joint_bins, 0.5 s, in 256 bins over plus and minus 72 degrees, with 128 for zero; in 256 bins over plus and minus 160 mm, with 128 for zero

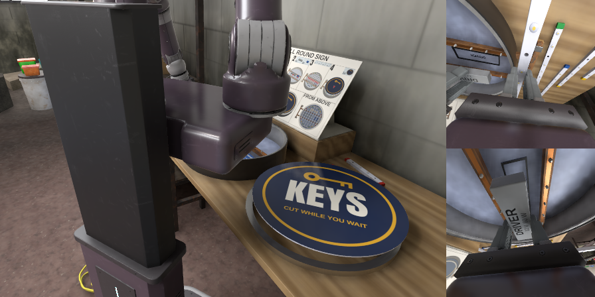R joints -28 42 45 71 84 13 -113, 461 80 97, 20 36 -91, -87 50 1, 39. L joints 17 11 80 59 40 21 -82, 461 258 135, 28 -16 -95, 49 87 0, 17. Torso joints 874. Base. Camera -456 -403 530, 78 43 -46, 49 -87 2

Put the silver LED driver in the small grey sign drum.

127 134 130 120 129 128 127 3 129 128 128 128 128 128 127 0 128 128 128 128
